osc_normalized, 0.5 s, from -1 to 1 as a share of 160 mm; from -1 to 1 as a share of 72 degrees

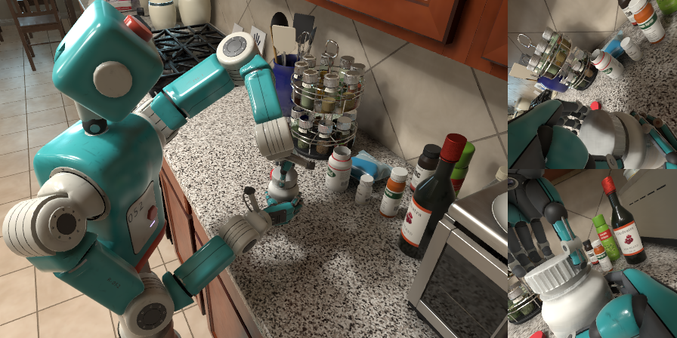R 302 200 125, -21 96 -17, 98 21 -1, 60, tips 9 -5 82, 13 66 83, 2 65 84, -9 65 81, -19 61 71. L 304 204 177, -3 -1 -100, -6 -100 1, 47, tips 10 -3 82, 14 -60 83, 2 -61 83, -9 -57 80, -18 -55 72. Camera 434 -414 674, -25 76 -61, 95 31 0

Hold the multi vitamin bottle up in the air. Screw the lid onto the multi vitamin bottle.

[-0.001, 0.000, 0.002, 0.000, 0.000, 0.000, -0.43, 0.007, 0.005, 0.001, 0.000, 0.000, 0.000, 0.005, -0.006, 0.000, 0.000, 0.000, 0.000, 0.000, 0.000, 0.000, -0.008, -0.011, -0.002, -0.027, -0.008, -0.774, -0.02, 0.000, 0.000, 0.000, -0.001, 0.007, -0.003, 0.000, 0.000, 0.000, 0.000, 0.008, 0.002, 0.000, 0.000, 0.000]
